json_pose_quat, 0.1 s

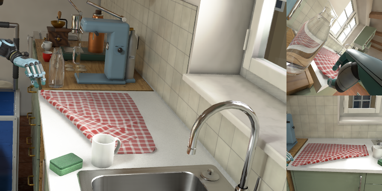R 338 382 46, 40 35 -85, 64 56 53, 17, tips 18 31 148, 18 80 150, 8 51 88, -12 48 78, -26 46 71. Camera 2249 284 711, -89 30 -34, 28 95 11
{"arm": {"position": [0.338, 0.382, 0.046], "rotation": [0.113, 0.396, 0.876, 0.253], "gripper": 0.017, "thumb": [0.018, 0.031, 0.148], "index": [0.018, 0.080, 0.150], "middle": [0.008, 0.051, 0.088], "ring": [-0.012, 0.048, 0.078], "little": [-0.026, 0.046, 0.071]}}

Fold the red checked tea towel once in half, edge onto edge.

{"arm": {"position": [0.346, 0.389, 0.033], "rotation": [0.129, 0.404, 0.862, 0.279], "middle": [0.008, 0.052, 0.088], "ring": [-0.012, 0.047, 0.078], "little": [-0.025, 0.046, 0.071]}}
